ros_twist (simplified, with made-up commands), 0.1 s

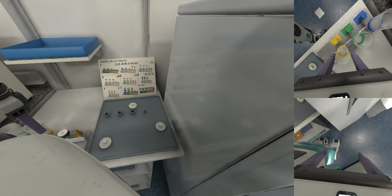R 161 -243 1179, 0 0 -100, 0 -100 0, 128. L 99 572 1008, 0 0 -100, -12 99 0, 65. Base. Head 31 40. Camera 142 44 1373, 65 40 -64, 52 -85 0

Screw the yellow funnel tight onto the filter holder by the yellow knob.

right_twist: {linear: {x: 0.000, y: 0.000, z: 0.000}, angular: {x: 0.00, y: 0.00, z: 0.00}}
right_gripper: {position: 0.128}
left_twist: {linear: {x: 0.000, y: 0.000, z: 0.000}, angular: {x: 0.00, y: 0.00, z: 0.00}}
left_gripper: {position: 0.025}
cmd_vel: {linear: {x: 0.000, y: 0.000}, angular: {z: 0.00}}
head: {pan: 0.00, tilt: 0.00}
